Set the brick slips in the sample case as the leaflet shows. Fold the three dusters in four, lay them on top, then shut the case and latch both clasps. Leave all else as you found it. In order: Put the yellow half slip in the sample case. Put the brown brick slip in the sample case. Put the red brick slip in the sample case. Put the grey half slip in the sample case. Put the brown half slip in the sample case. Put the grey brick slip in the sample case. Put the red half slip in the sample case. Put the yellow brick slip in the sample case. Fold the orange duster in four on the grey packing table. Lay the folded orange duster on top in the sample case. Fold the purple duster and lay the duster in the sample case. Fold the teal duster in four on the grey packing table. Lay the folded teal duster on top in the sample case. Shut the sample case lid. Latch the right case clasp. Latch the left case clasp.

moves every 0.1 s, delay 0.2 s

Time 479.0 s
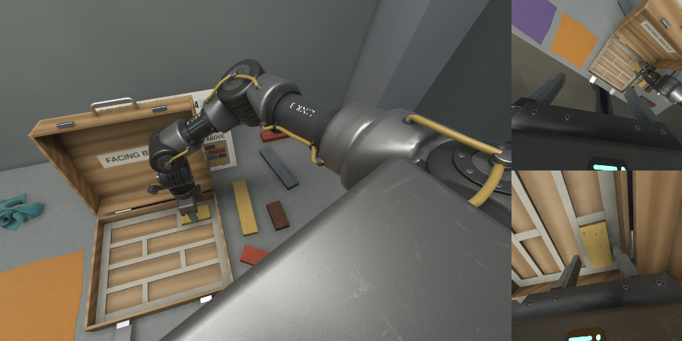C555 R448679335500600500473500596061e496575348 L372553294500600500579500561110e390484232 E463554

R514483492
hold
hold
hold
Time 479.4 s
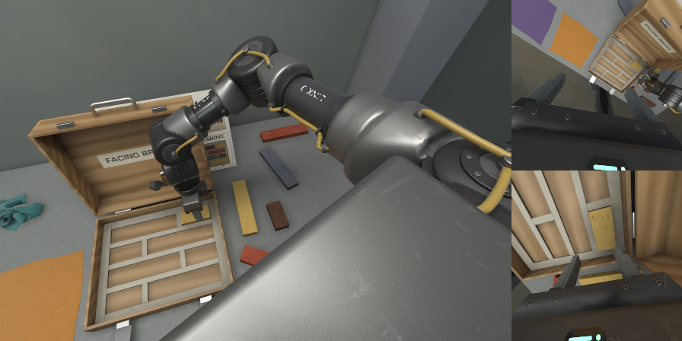C555 R454669332500600501472499596061e500567354 L372553294500600500579500561110e389484232 E463554

hold
R520496496
R540491491
R551490490
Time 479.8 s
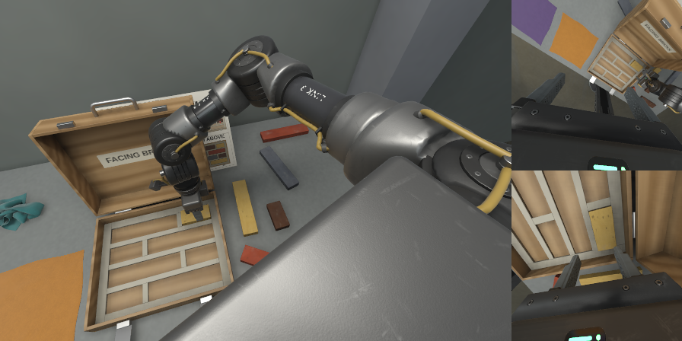C555 R455669332500600500472500596061e501567353 L372553294500600500579500561110e390484232 E463554

R551492490
R551494491
R550495490e534497512
R549497490e533498510
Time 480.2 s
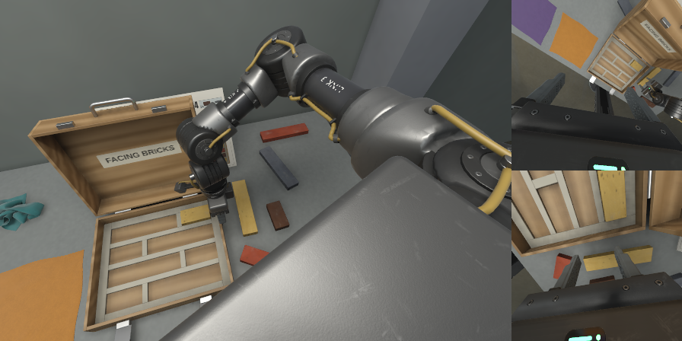C555 R474665328500600501472499596061e513566360 L372553294500600500579500561110e389484232 E463554

R550498490e535500509
R551499490
R552500491
R551502492
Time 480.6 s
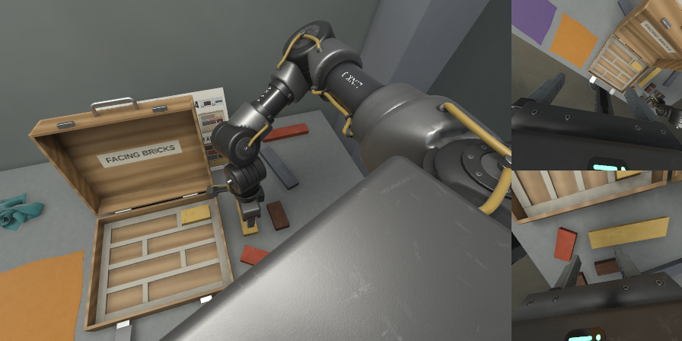C555 R496664324500600501472499596061e528565365 L372553294500600500579500561110e390484232 E463554

R551504491499500499504
R550506491
R550508491500500500506
R549511492
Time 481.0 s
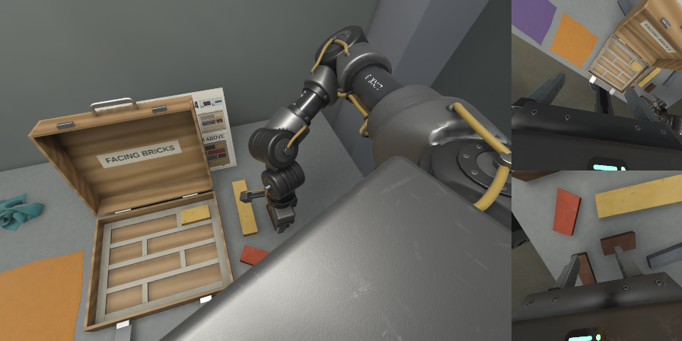C555 R516665321500600500472500596065e545568366 L372553294500600500579500561110e389484232 E463554

R550513492e567515483
R545513493
R539512494500500500504
R531511496
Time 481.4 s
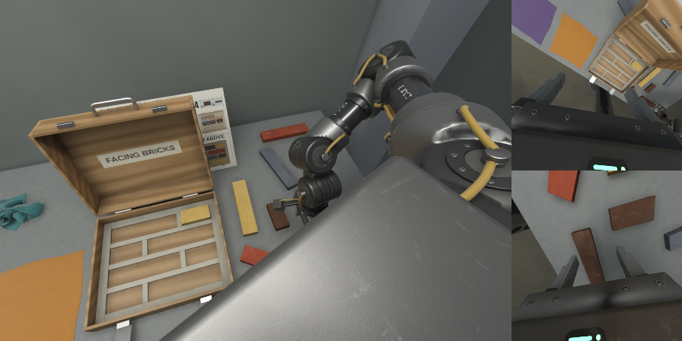C555 R537670317500600500472500596069e569573363 L372553294500600500579500561110e389484232 E463554

R525509496
R518507497
R513505498
R507503499
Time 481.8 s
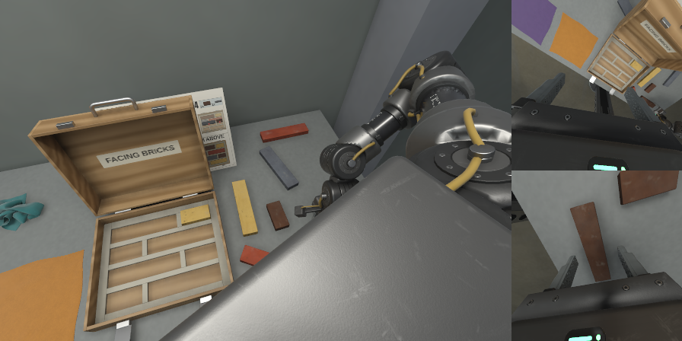C555 R549674316500600500472500596073e589575355 L372553294500600500579500561110e389484232 E463554

hold
hold
hold
hold
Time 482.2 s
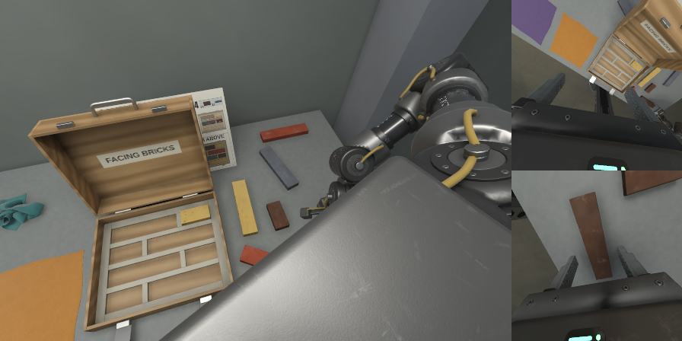C555 R551675316500600500472500596073e594574352 L372553294500600500579500561110e389484232 E463554

hold
R502506500
R504514499500500500495
R505523498
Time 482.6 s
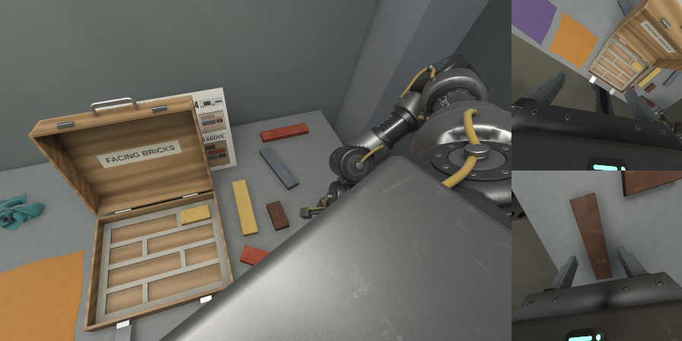C555 R551675316500600500472500596073e594574352 L372553294500600500579500561110e389484232 E463554

R504529498500499500492
R502528499
R501524500
R500518500
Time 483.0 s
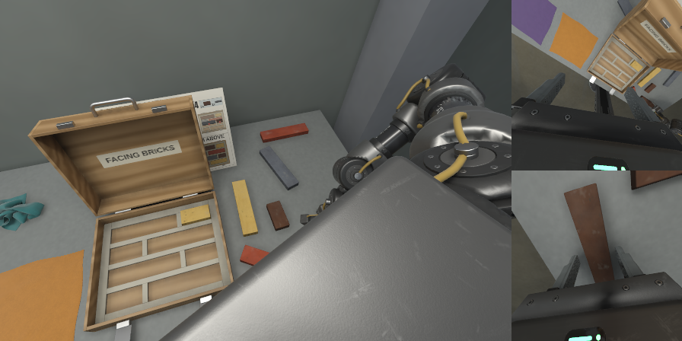C555 R553685315501600500471500596065e595578351 L372553294500600500579500561110e389484232 E463554

R500513500
R500507500
R500502500500500500497
hold
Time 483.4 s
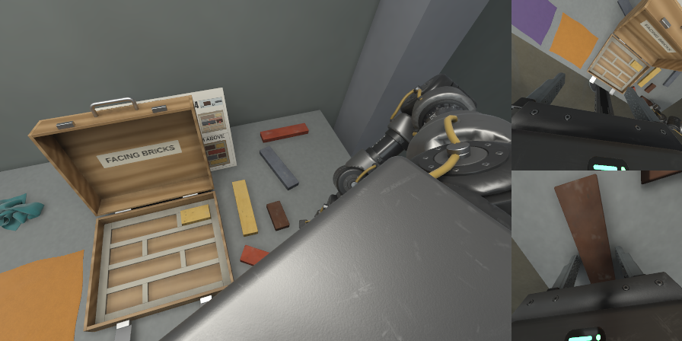C555 R553692315500600500471500596065e594583350 L372553294500600500579500561110e389484232 E463554

hold
hold
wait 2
R500500500500500500460
R500500500500500500460
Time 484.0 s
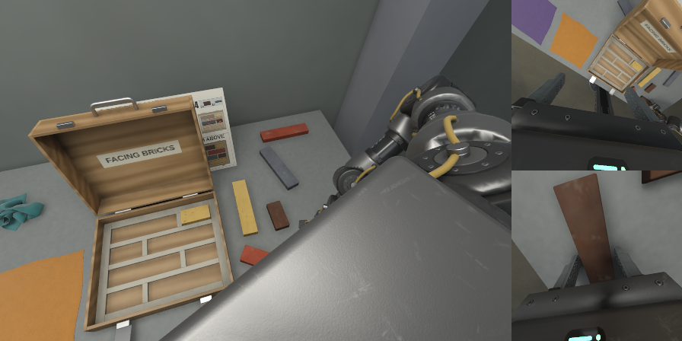C555 R553693315501600500471500596062e593583349 L372553294500600500579500561110e389484232 E463554

R500500500500500500460
R500500500500500500490
R500500500500500500490
R500500500500500500490
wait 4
R499495500
R500490500
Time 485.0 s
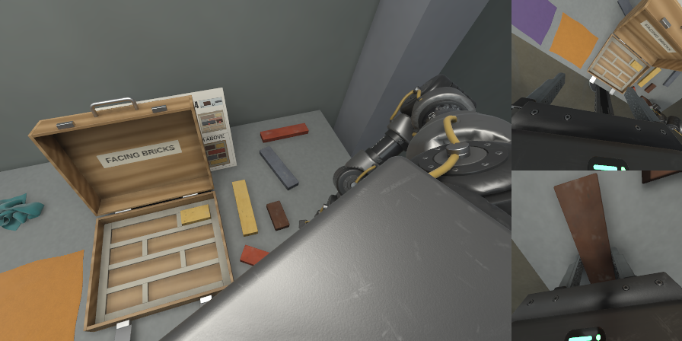C555 R553693315500600500471500596050e593583350 L372553294500600500579500561110e389484232 E463554

R500483500
R500477500e504485504
R498470501500501500500e503483504
R496466502500502500500e502482505
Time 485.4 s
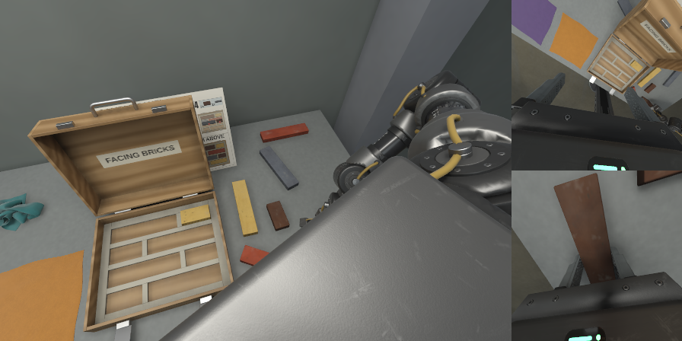C555 R553689315500600500471500596050e594582349 L372553294500600500579500561110e389484232 E463554

R492466506500505500500e496482508
R489469509500507500500
R488474510500508500500
R489479509500507499500
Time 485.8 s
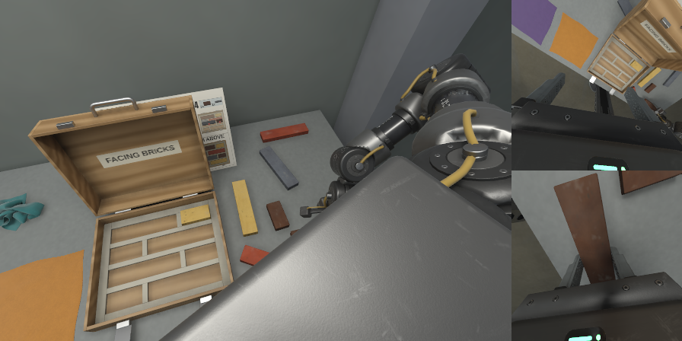C555 R551675317500600500476500597050e595574352 L372553294500600500579500561110e389484232 E463554

R491485507500506499500
R493489505500504500500
R496494503500502500500
hold
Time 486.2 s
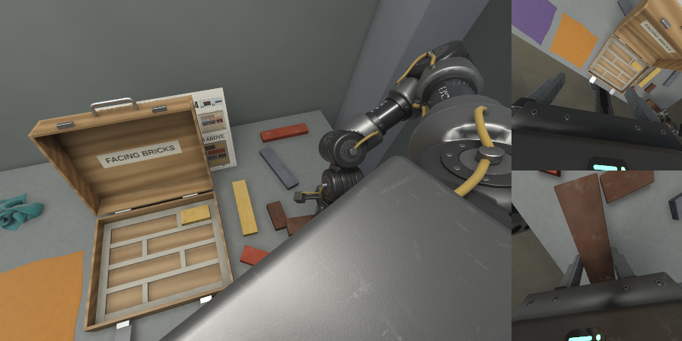C555 R547667320501600500485500599050e591570355 L372553294500600500579500561110e389484232 E463554

hold
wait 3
R499498499
hold
hold
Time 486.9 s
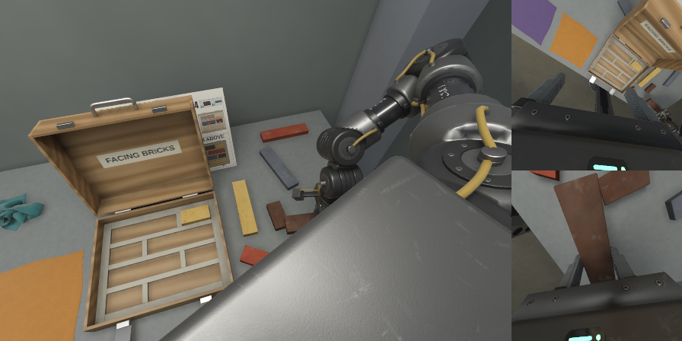C555 R546667321501600500486500599050e590569356 L372553294500600500579500561110e389484232 E463554

hold
B500500503
B500500513
B500500528
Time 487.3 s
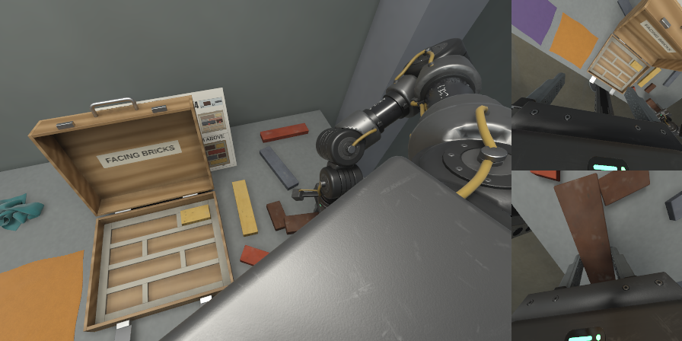C555 R546666321501600500486500599050e589569356 L372553294500600500579500561110e389484232 E463554

R498498499 L498500498 B500500542
B500500554
R497498499 L496501497 B500500563
L498500497 B500500570
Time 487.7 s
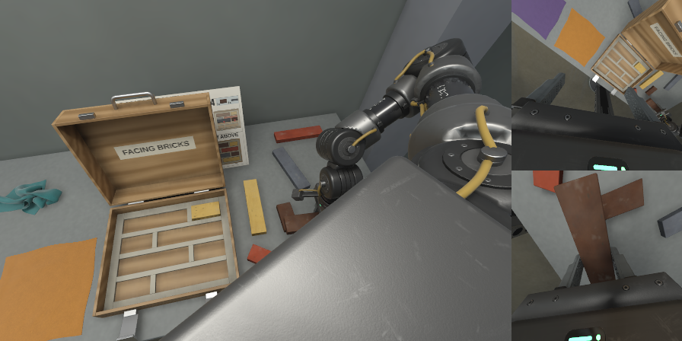C555 R546667320500600500486500599050e591569354 L372553293500600500579500561110e389484234 E463554

B500500574
L501499498 B500500575
B500500571
B500500566
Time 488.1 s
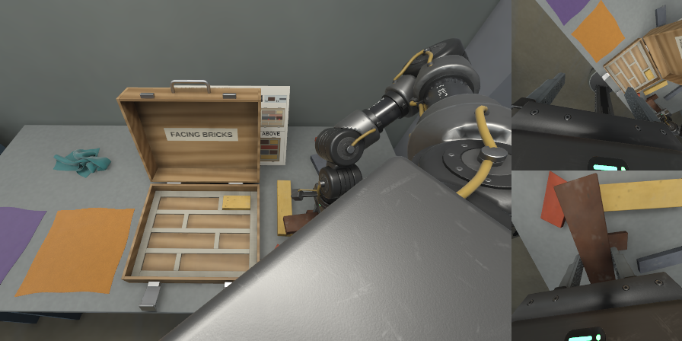C555 R546666321501600500486500599050e589569356 L372553293500600500579500561110e389483231 E463554

B500500559
B500500547
L502499501 B500500536
B500500522
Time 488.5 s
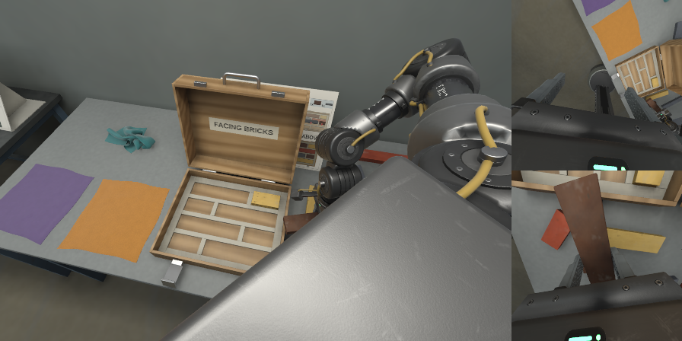C555 R546666321501600500486500599050e592569355 L372553293500600500579500561110e390484233 E463554

R502499500
L502500502
hold
hold
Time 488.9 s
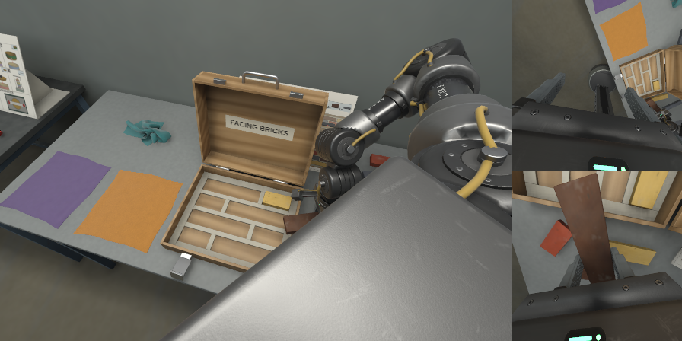C555 R546666321501600500486500599050e589569357 L372553293500600500579500561110e389484232 E463554

hold
hold
R494498503500502500500
R488498509500504500500
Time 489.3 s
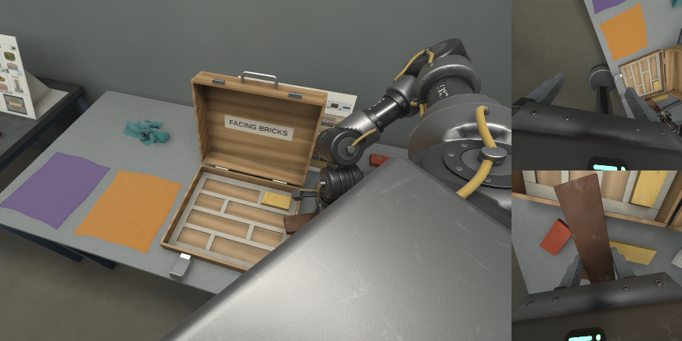C555 R546667321501600500486500599050e589569356 L372553294500600500579500561110e389484232 E463554

R481499515500507500500
R475499519500509500500
R466499524501511500500
R460498528501513500500
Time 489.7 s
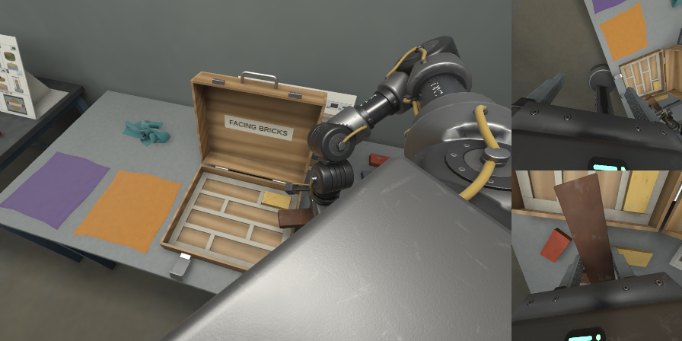C555 R540666325501600499493501600050e585569358 L372553294500600500579500561110e389484232 E463554

R457498529501512500500
R457498528500511501500e464494510
R456499527500508501500
R457500526500506500500
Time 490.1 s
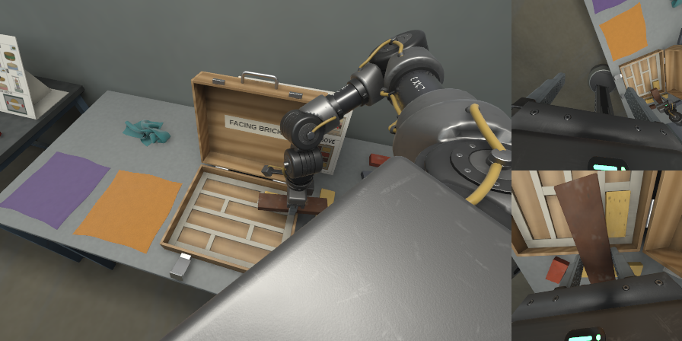C555 R524666336501600500511500599050e572568363 L372553294500600500579500561110e389484232 E463554

R456502525501505500500
R455503525501505501500
R455506524501504501500
R456509523500503500500e460505499
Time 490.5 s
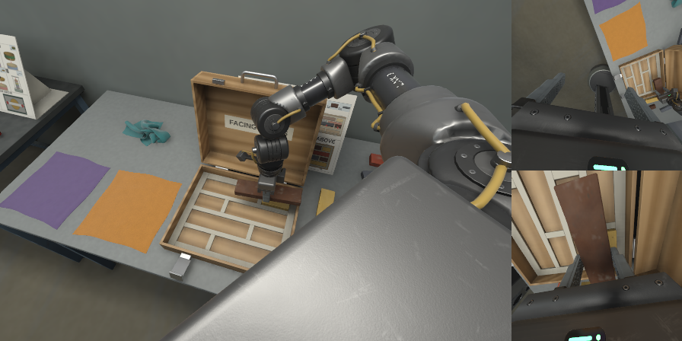C555 R506667347500600500520500598050e557567366 L372553294500600500579500561110e389483232 E463554

R456513522500503500500e457507497
R458515520501503500500e460508495
R463519517501502501500e463512493
R470520513
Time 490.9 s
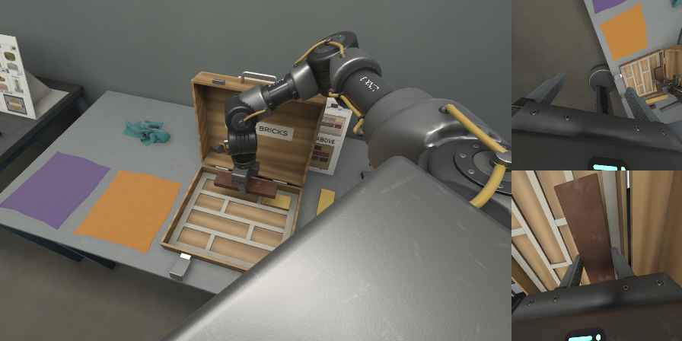C555 R488673356500600500525500597050e540570365 L372553294500600500579500561110e389483232 E463554

R480521508
R489521503
R495518501
R498513500
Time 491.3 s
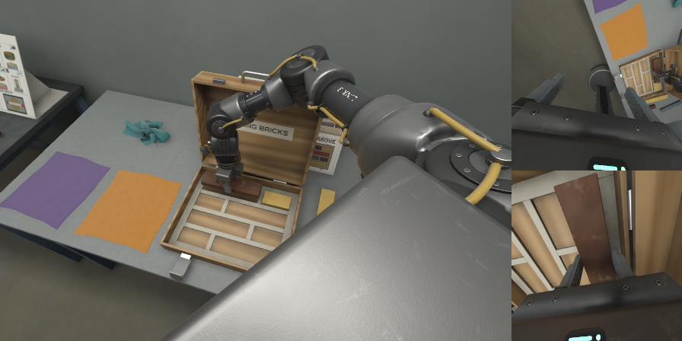C555 R477681361500600500526500597050e527575362 L372553294500600500579500561110e390483232 E463554

R499506501
hold
hold
hold
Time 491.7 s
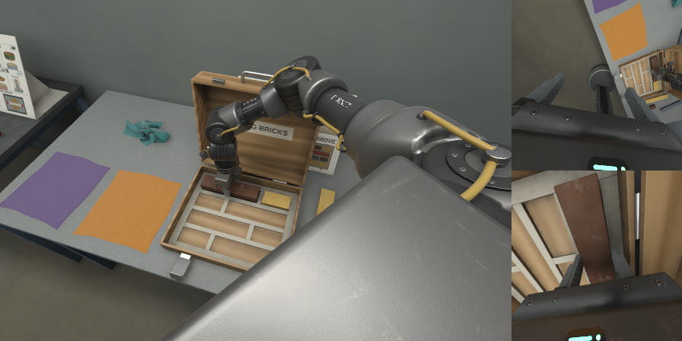C555 R475687361500600500526500597050e524580360 L372553294500600500579500561110e390483232 E463554

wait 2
R501500499500501500500
R501501499
R501501499500501500500
R501501500
hold
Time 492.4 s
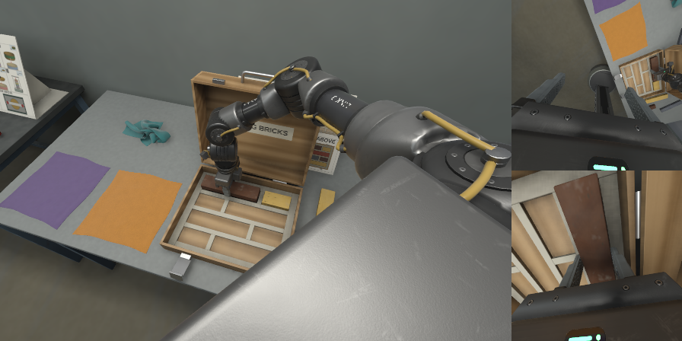C555 R476687361500600500527500596050e525580360 L372553294500600500579500561110e390484232 E463554

hold
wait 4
R500500499
R500501499
R500501499
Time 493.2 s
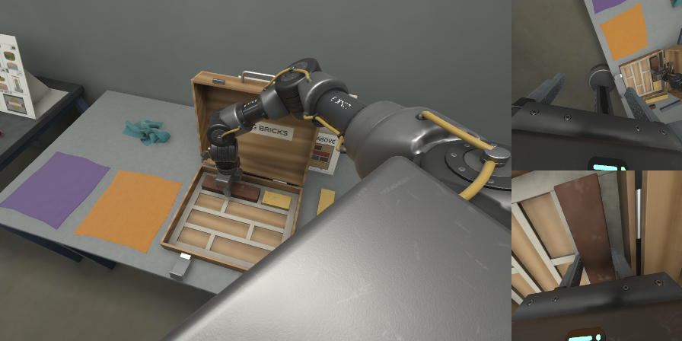C555 R476688361500600500527500596050e525581360 L372553294500600500579500561110e390484232 E463554

R500501500
R500502500
R500503500
R500504500
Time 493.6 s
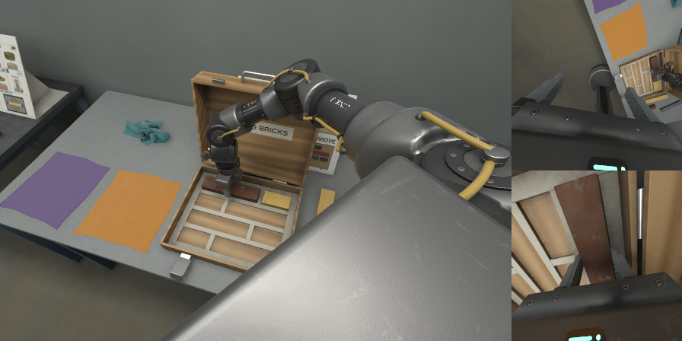C555 R476688361500600500527500596050e524581360 L372553294500600500579500561110e390484232 E463554

R500499500
hold
hold
hold
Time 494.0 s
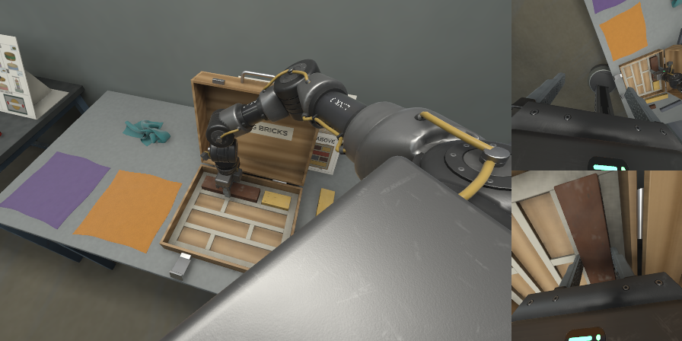C555 R476688361500600500527500596050e524581360 L372553294500600500579500561110e389484232 E463554

hold
hold
hold
hold
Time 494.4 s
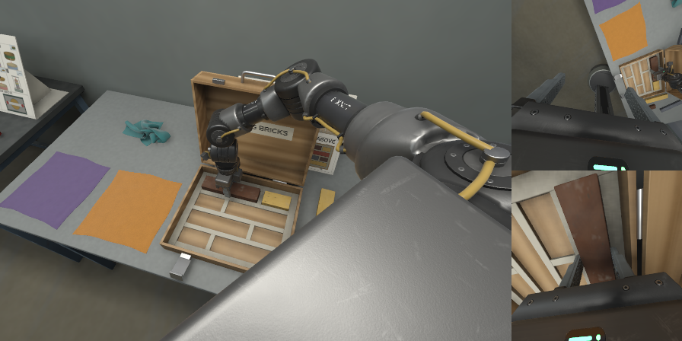C555 R476688361500600500527500596050e524581360 L372553294500600500579500561110e390484232 E463554

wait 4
R499499500
R499500500
hold
R500501500
R500502500
R500503500
R500504500
R500499500
hold
hold
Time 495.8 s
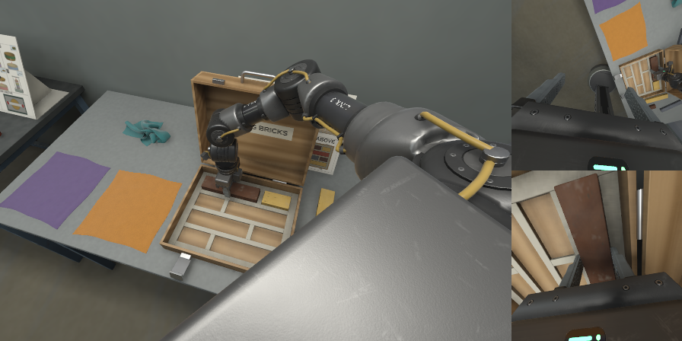C555 R475688362500600499527501596050e524582360 L372553294500600500579500561110e389484232 E463554

hold
hold
hold
hold
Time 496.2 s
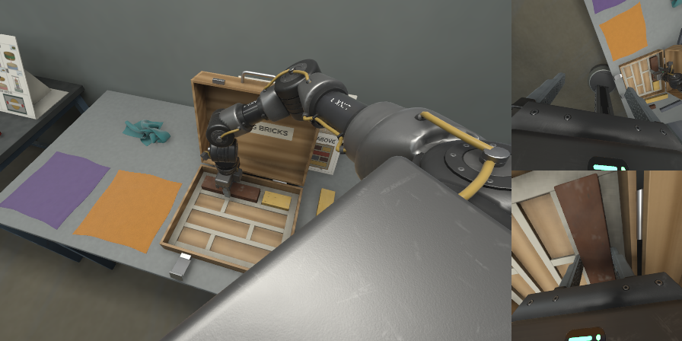C555 R476688361500600500527500596050e524581359 L372553294500600500579500561110e390484232 E463554

R500501500
hold
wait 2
R500502500
hold
